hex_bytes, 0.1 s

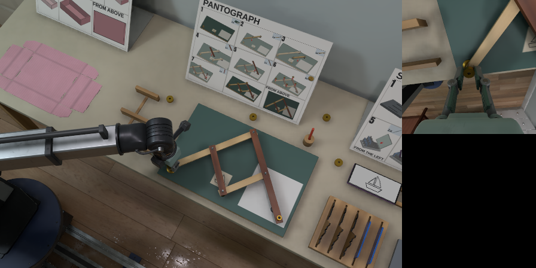R -153 1177 415, 0 100 1, 82 0 -57, 24. Base. Camera 1239, -5 92 40, 100 5 0

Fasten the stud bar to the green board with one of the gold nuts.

800800800800800800FFF800800800
